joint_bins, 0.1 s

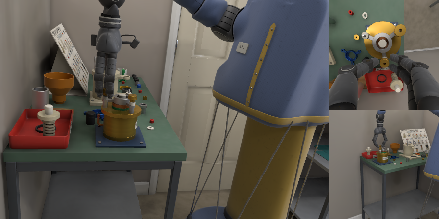R joints 118 23 -112 108 -73 21 111, 712 -33 159, 0 0 -100, 47 88 0, 28, tips 0 -26 177, 15 24 178, -15 25 178. Torso joints 625. Camera 1015 742 400, -53 -78 -33, -85 52 13

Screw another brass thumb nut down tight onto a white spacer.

131 127 124 128 132 130 91 48 128 128 128 128 128 128 128 128 128 128
